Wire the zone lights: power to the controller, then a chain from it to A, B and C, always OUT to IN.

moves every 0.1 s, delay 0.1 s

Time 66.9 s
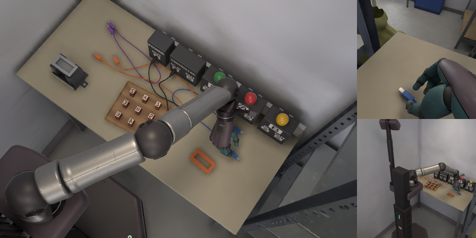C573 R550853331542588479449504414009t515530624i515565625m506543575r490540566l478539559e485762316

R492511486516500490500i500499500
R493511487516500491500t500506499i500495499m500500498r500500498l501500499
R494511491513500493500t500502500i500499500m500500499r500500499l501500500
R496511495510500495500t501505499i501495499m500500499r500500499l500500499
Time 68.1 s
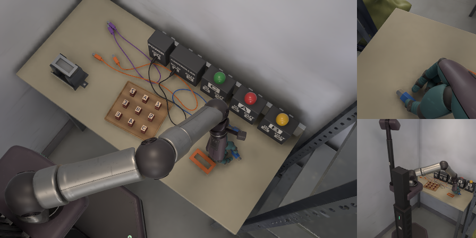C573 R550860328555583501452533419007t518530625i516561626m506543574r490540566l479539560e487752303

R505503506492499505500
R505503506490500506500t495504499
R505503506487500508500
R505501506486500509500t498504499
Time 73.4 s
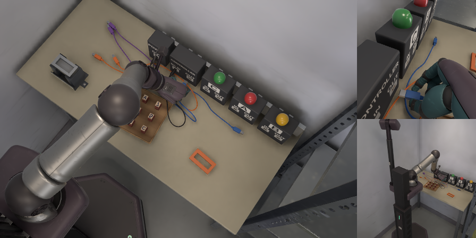C573 R506850388522590538582504443003t511534624i516560626m507544566r490542558l478541553e467733331

hold
hold
hold
R500500498
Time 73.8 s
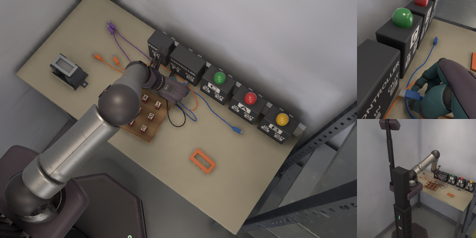C573 R506850388522590538582504443003t512534624i516560626m507544567r490542559l479541554e467733331

hold
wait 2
R501499500500502500500
R502499502501503499500
R503499504502505498500
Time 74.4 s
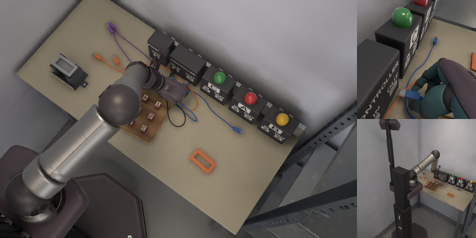C573 R506851388523590538582503443003t512534624i516560626m507544567r490542559l479541554e467733331

R504500505502506498500
R504500506502505498500
R504500505
R504499504
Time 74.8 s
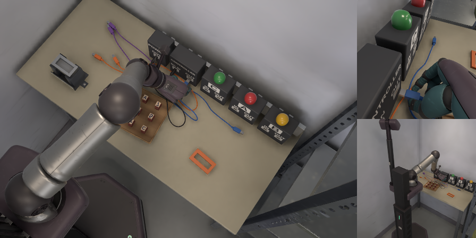C573 R508851390526589538579503438003t512534624i516560626m507544567r490542559l479541554e467735333

R503499502
hold
hold
hold
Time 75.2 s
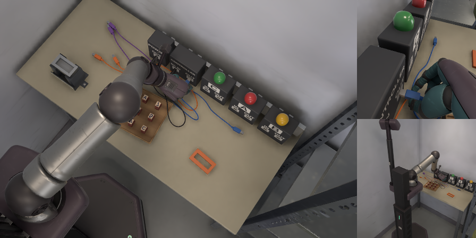C573 R509851391527588538578503437003t512534624i516560626m507544567r490542559l479541554e467736334

R501499501t502510497i501490496
R501499502t503517494i503483493m500500499
R502499504t503521493i503480492m500501498r500501498l500501498
R502499505
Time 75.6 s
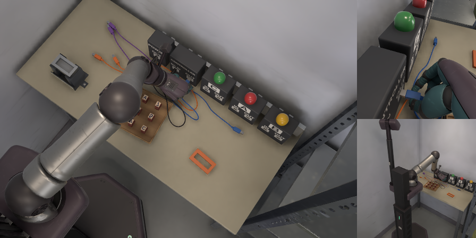C573 R509850391527588538578503437001t511535624i516559625m507544567r490542559l479541554e467736334

R502499507t505524491i504476490m500501498r500501498
R501499508500500500500t508527488i506472486m500500498r500501498l500500499
R501500508t509530486i507467483l500500499
R500500508t510533483i508464479
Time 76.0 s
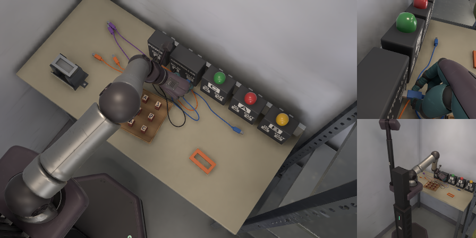C573 R510850393528588538577503437000t509537623i515560625m507545564r490543557l478542552e467737334

R500500507t511536480i509460476m500500499
Rt511537479i509459474
hold
hold
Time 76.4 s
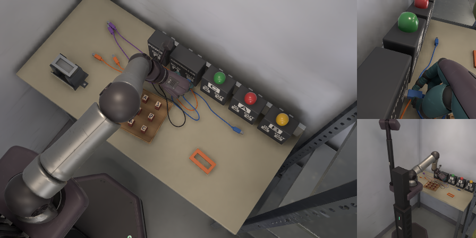C573 R510850393528589537577503436000t509539622i515561626m507545563r490543556l478542551e467738335

hold
Rt512534481i510457473
R499499505
R498499506
R498500508
R498500510
R498500512
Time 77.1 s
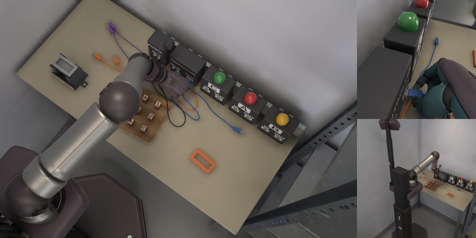C573 R510851394528589537577502436000t509541622i515563625m507545563r490543556l478542551e466738335

R499500514
R499499516t511534480i509456476
R500500516
hold
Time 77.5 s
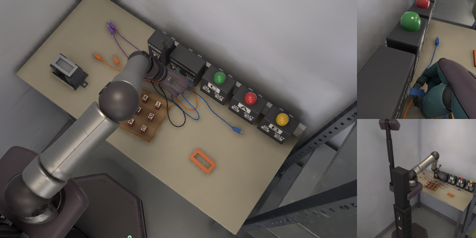C573 R510850395528589536577502436000t507544620i515566626m507545563r490543556l478542551e466739336

R500500512
Rt514529483i510452474
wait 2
R499501511
R498501513
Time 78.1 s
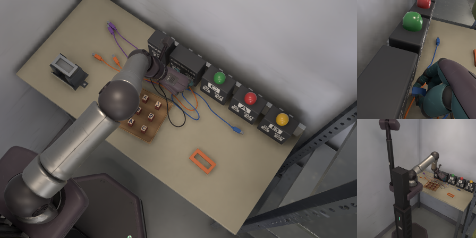C573 R510850396528589536576502435000t505546619i514568626m507545563r490543556l478542551e466739337

R498501514
R498501515
R498501515
hold
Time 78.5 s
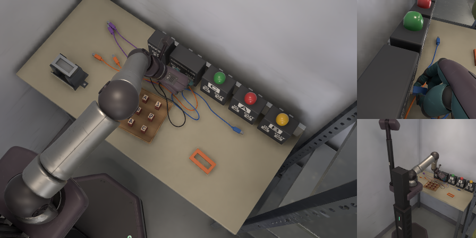C573 R509851397529589536576502435000t504549618i514570626m507545563r490543556l478542551e466740337

hold
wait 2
R500500507t513519490i509454479
R500500502t512512495i507460485
R501500497t512508498i506465489
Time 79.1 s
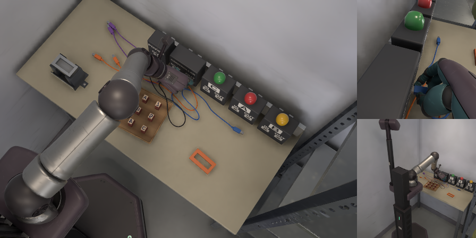C573 R509851397529589536576502435000t505549618i514571626m507545563r490543556l478542551e466740338

R501500494t509506499i504475494
R501500496t502505498i501494498
Rt498504498i499505500
Rt498502498i499507500
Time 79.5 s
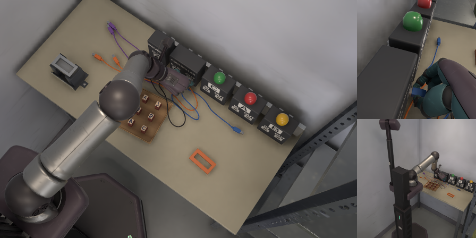C573 R510851396528588537577502437000t507544621i515567627m507545563r490543556l478542551e466738336

R500499498t499501498
hold
Ri500498500
Ri500496500
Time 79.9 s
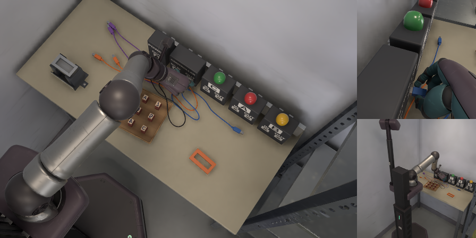C573 R510851396527588538578503437001t505543619i514574627m507545563r490543556l478542551e466738336

Rt500503499
Rt500504498
R500499498
R500499497
R499499495t500505498
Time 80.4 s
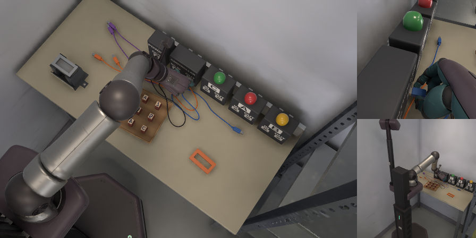C573 R510851396527588538578503437000t504543619i514570627m507545563r490543556l478542551e466738336

R499499492
R499499491
R499499490
R499499489t501507497
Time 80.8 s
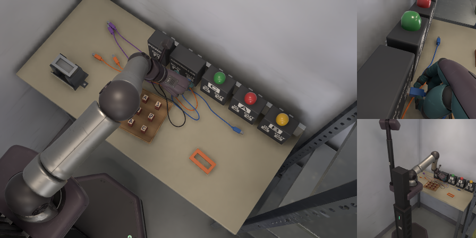C573 R509851395527588538578503437000t504543619i514570627m507545563r490543556l478542551e466737335

R500500489t501508496
R500500490
Rt500510495
Rt500511495
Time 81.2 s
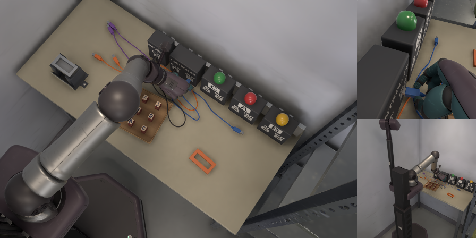C573 R509851392527588538578503437001t505542619i514570627m507545563r490543556l478542551e466736334

R502499495t501511495
Rt512492505i502489499m499499512r500497510l501497508
Rt512488506
Rt510488506i501490499
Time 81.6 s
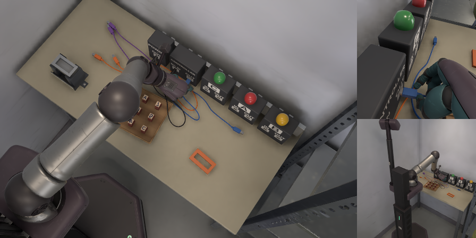C573 R508851391527588538578503437000t504544618i515568626m507544565r490542558l478541553e466736334

Rt508492504i500493500
Ri500494500
Ri501494500
Rt507503500i500496499
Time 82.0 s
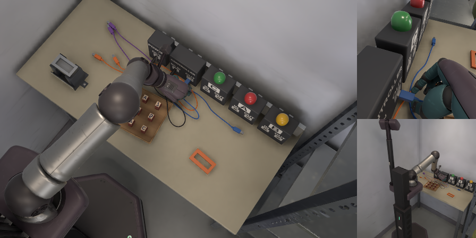C573 R509851390527589537578503437003t508532624i516557626m506544574r490540566l479539559e466736334

Rt502510498i502492497m500500498r500500499l500501499
Rt500513497i502490496m500500497r500500497l501500497
Rt499511497i502491496
Rt500506498i501492497m500500497r500500497l501500497
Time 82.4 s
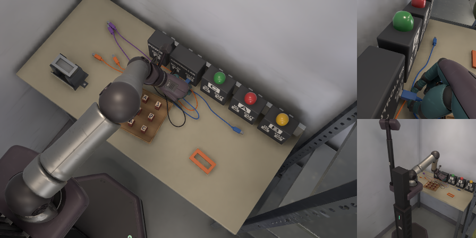C573 R509851391527588538578503437004t513532625i516557626m506544573r490540565l479539558e466736334

Rm500500497r500500497
Rm500500497
Rm500500497r500501498l500501499
hold
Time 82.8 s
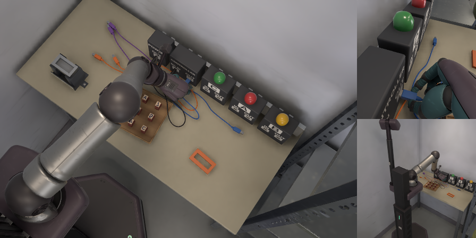C573 R509851391527588538578503437004t512532624i516558626m506544569r491540561l479539555e466736334

hold
R500499500t499511497i502487496r499501499
R500499502t499518494i503480492m500500499l500501499
R501499504t499522492i504477490m500500497r499501498l500501498
R501500505t501523492i505475489r500501497
R500500506t502527489i506471485m500500497l500501498
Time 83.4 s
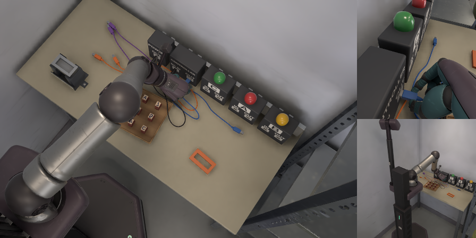C573 R509851391528588538577503437002t511533624i516557626m506544567r490542559l479541553e466736334

R500500507t504530487i507466482m500501498r500501498
Rt505533484i507463478
Rt506536482i508459475l500500499
Rt508539479i510456470m500500499
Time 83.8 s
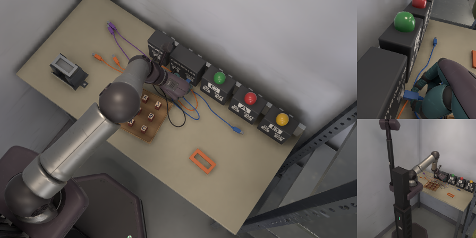C573 R510851392528589537577502436001t508535623i516557626m506545564r490543557l478542552e467737334

Rt508538480
hold
Rt509536481i510454469
R499499504
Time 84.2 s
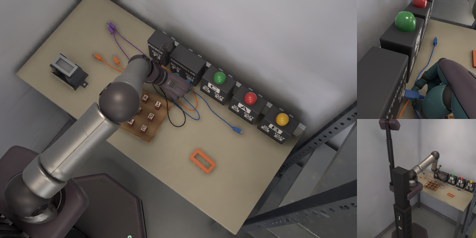C573 R510851392528589537577503436000t507538622i515560626m506545563r490543556l478542551e466737334

R498499505
R498499507t508534482i510453469
R498499510
R498499512
R498499513
